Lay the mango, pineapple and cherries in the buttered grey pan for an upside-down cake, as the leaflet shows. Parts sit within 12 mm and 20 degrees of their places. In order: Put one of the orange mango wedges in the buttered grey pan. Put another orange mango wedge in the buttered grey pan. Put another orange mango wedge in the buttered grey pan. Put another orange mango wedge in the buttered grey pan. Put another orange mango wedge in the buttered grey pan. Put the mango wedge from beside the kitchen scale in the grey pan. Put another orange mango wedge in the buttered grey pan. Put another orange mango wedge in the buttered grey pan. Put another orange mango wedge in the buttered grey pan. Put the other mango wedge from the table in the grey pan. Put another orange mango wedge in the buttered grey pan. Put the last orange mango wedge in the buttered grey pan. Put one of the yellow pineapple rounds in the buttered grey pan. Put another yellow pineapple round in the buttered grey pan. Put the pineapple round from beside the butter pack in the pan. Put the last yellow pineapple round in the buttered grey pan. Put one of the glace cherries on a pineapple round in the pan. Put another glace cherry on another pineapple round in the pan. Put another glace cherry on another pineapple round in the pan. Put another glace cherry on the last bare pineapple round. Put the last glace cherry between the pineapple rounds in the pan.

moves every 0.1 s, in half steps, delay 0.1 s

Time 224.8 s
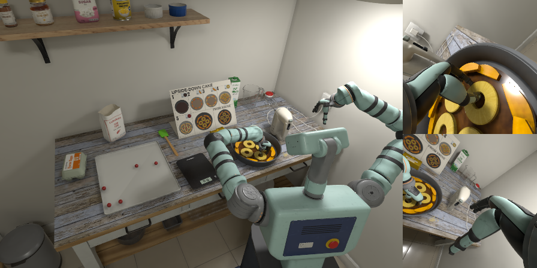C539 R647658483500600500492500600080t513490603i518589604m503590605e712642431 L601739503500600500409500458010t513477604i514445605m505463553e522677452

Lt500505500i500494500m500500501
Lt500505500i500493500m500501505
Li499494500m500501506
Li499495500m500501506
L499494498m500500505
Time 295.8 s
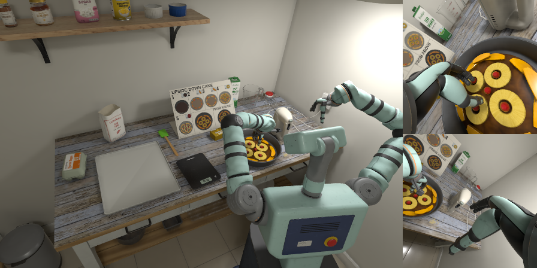C539 R644658485500600500490500600080t513490603i518589604m503590605e710642433 L588719509502599488517488402047t513490605i520430606m506431606e536646446

L454432440
L446446429
L443458421t500501500
L442468420e440468443
L444478423
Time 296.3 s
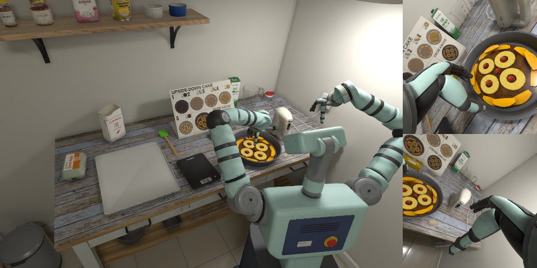C539 R644658484500600500490500600080t513490603i518589604m503590605e710642433 L574705490503599489517489402060t513497604i520425606m506425606e519634431

L446484429
L453488438
L465492453
L482496473
L495498489
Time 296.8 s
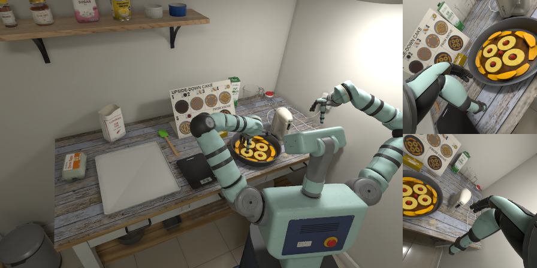C539 R644658484500600500490500600080t513490603i518589604m503590605e710642433 L563703477503599489517488402060t513497605i520425606m506425606e507632420

hold
hold
L499496498
hold
hold
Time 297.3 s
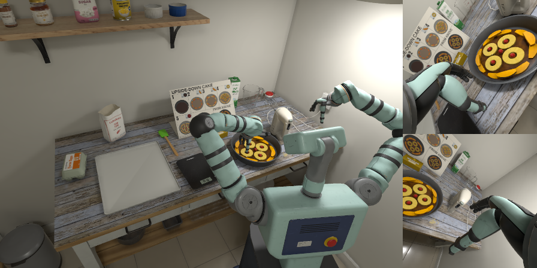C539 R644658484500600500490500600080t513490603i518589604m503590605e710642433 L563703476502599488517488402060t513497605i520425606m506425606e506632420

hold
hold
hold
hold
hold
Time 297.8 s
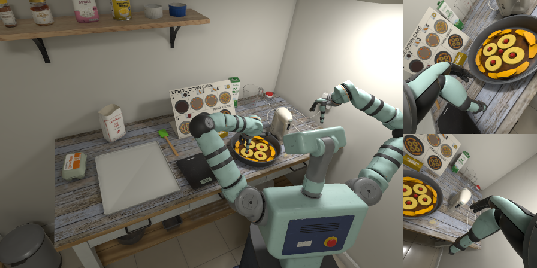C539 R644658484500600500490500600080t513490603i518589604m503590605e710642433 L563703477502599488517488402060t513497605i520425606m506425606e507632420

hold
hold
hold
hold
hold
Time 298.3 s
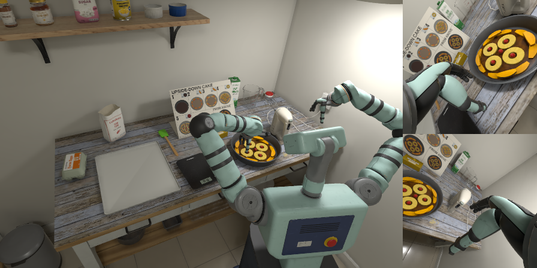C539 R644658484500600500490500600080t513490603i518589604m503590605e710642433 L563703476502599488517488402060t513497605i520425606m506425606e507632420

done
